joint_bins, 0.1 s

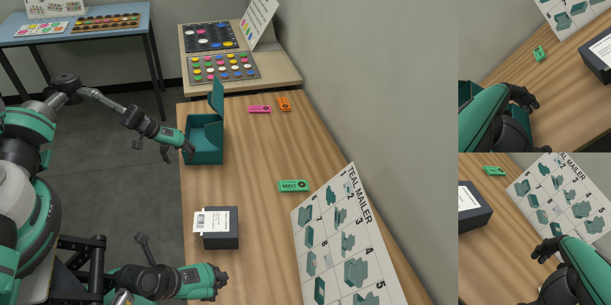R joints 72 79 -67 133 56 -65 51, 457 -227 960, 4 0 -100, 99 14 4, 70, tips 15 4 124, 24 89 125, 6 89 125, -10 40 66, -21 39 59. L joints 69 78 -64 133 53 -66 52, 458 228 958, 6 1 -100, -99 13 -6, 58, tips 15 -10 124, 24 -83 125, 7 -83 126, -10 -40 67, -21 -39 60. Torso joints 246. Base. Camera 471 -528 1706, 15 70 -70, 97 -24 -3

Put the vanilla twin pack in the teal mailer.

128 127 128 128 128 127 129 186 128 128 128 128 128 128 128 128 128 128 128 128 128 128 128 128 129 128 128 128 129 128 153 128 128 128 128 128 128 128 128 128 128 128 128 128 128 128 128 128 128 128
